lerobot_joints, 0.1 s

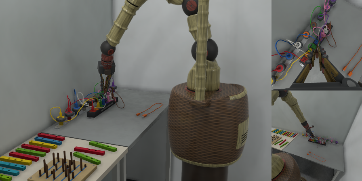R joints -10 15 38 94 -54 25 -79, 635 16 156, 32 -29 -90, -67 -74 0, 11. Torso joints 292. Base. Camera -613 1675 734, 51 -82 -28, -85 -53 0
{"j1.pos": -10.4, "j2.pos": 15.5, "j3.pos": 38.3, "j4.pos": 94.3, "j5.pos": -54.2, "j6.pos": 24.9, "j7.pos": -78.8, "grip.pos": 8, "t1.pos": 292.4, "forward.pos": 0.0, "left.pos": 0.0, "turn_left.pos": 0.0}

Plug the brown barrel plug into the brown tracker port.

{"j1.pos": -10.7, "j2.pos": 11.2, "j3.pos": 46.2, "j4.pos": 92.2, "j5.pos": -76.7, "j6.pos": 25.8, "j7.pos": -60.7, "grip.pos": 0, "t1.pos": 291.1, "forward.pos": 0.0, "left.pos": 0.2, "turn_left.pos": 0.0}
